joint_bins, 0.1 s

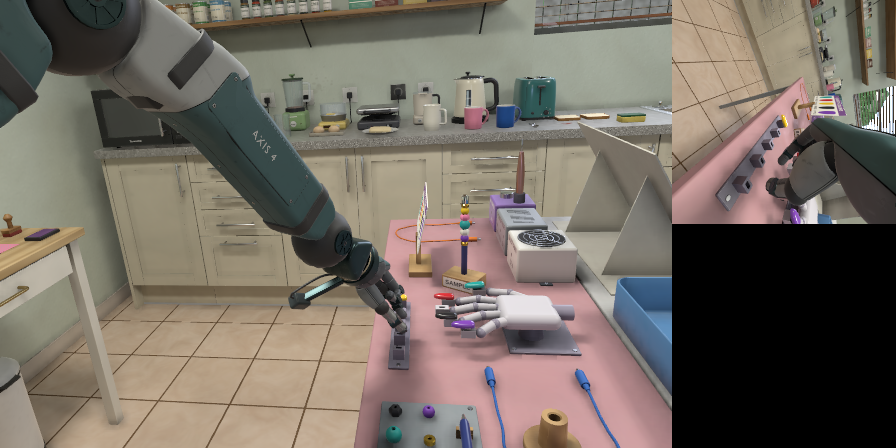R joints 33 53 90 -11 -42, 631 -384 61, 3 -50 -87, 100 -1 3, 12, tips 15 27 124, 15 66 126, 6 44 74. Torso joints 650. Base. Camera -45 -402 452, 93 15 -32, 13 -99 -7

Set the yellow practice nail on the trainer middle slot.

128 128 128 128 128 32 128 128 128 128 128 128 128 128 128 128 128 128 128
